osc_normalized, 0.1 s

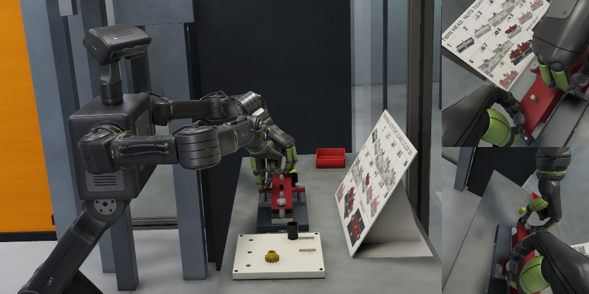R 434 5 89, 0 0 -100, 34 94 0, 16, tips 16 30 124, 24 61 125, 6 61 125, -10 42 56, -22 41 51. L 485 129 89, 0 0 -100, -93 38 0, 16, tips 14 -31 124, 25 -62 126, 7 -62 126, -10 -42 56, -22 -41 52. Base. Camera 525 -1689 703, -12 95 -28, 99 10 -7

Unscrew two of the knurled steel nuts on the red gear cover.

[0.000, 0.000, 0.000, -0.003, 0.002, 0.196, 0.97, 0.000, 0.000, 0.000, 0.000, 0.000, 0.000, 0.001, 0.008, 0.001, 0.000, 0.000, 0.000, 0.000, 0.000, 0.000, 0.002, 0.002, 0.000, -0.002, 0.000, 0.192, 0.97, 0.000, 0.000, 0.000, 0.000, 0.000, 0.000, 0.000, 0.000, 0.000, 0.000, 0.000, 0.000, 0.000, 0.000, 0.000, 0.000, 0.000, 0.000]
